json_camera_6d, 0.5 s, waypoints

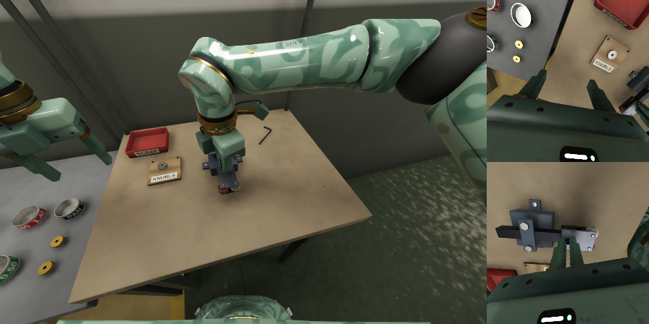R -44 8 398, 1 64 76, 54 64 -55, 9. L -323 7 321, 0 65 76, 89 -35 29, 79. Base. Camera 389, 0 -65 -76
{"right": {"position": [-0.044, 0.008, 0.398], "rotation": [0.842, -0.416, 0.343, 0.539, 0.642, -0.546], "gripper": 0.009}, "left": {"position": [-0.323, 0.007, 0.321], "rotation": [-0.455, -0.679, 0.576, 0.890, -0.349, 0.292], "gripper": 0.079}, "base": [0.000, 0.000, 0.000]}

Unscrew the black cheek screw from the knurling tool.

{"right": {"position": [-0.045, 0.009, 0.397], "rotation": [-0.177, -0.756, 0.630, 0.984, -0.139, 0.109], "gripper": 0.000}, "left": {"position": [-0.323, 0.008, 0.321], "rotation": [-0.455, -0.679, 0.576, 0.890, -0.350, 0.292], "gripper": 0.079}, "base": [0.000, 0.000, 0.000]}
